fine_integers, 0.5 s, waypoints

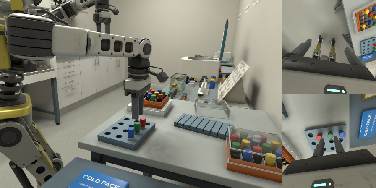R 333 -462 94, 0 0 -100, -78 -63 0, 32. L 402 26 326, 0 0 -100, 0 -100 0, 110. Base. Camera 25 -983 337, 50 82 -28, 86 -51 3
33258,-46212,9387,-28296,13566,-30,3157,40205,2650,32590,31411,-6,-3,11000,0,0,0

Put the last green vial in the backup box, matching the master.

32898,-46672,8390,-28341,13582,-11,3157,40218,2660,32587,31413,-12,8,11000,20,-1,0
